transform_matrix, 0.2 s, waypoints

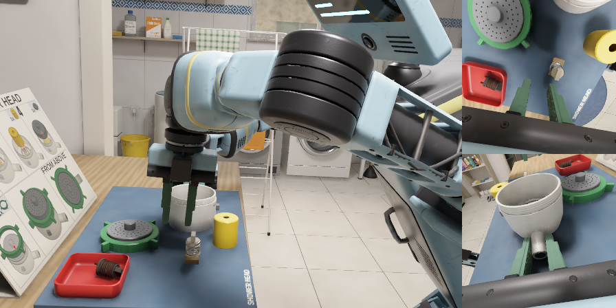R 533 -79 878, -10 90 -42, 99 11 -1, 21. L 526 155 948, 6 5 -100, -99 -11 -7, 28. Base. Camera 403 846 1254, 5 -96 -26, -100 -7 6
right matrix: -0.039 0.994 -0.099 0.533 0.417 0.106 0.903 -0.079 0.908 -0.006 -0.419 0.878; gripper: 0.021
left matrix: 0.112 -0.992 0.064 0.526 -0.993 -0.109 0.048 0.155 -0.041 -0.069 -0.997 0.948; gripper: 0.028
base: 0.000 0.000 0.000

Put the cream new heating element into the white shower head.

right matrix: -0.045 0.993 -0.111 0.533 0.415 0.120 0.902 -0.079 0.909 -0.005 -0.418 0.878; gripper: 0.000
left matrix: 0.116 -0.993 0.007 0.495 -0.993 -0.116 -0.004 0.135 0.004 -0.007 -1.000 0.935
base: 0.000 0.000 0.001
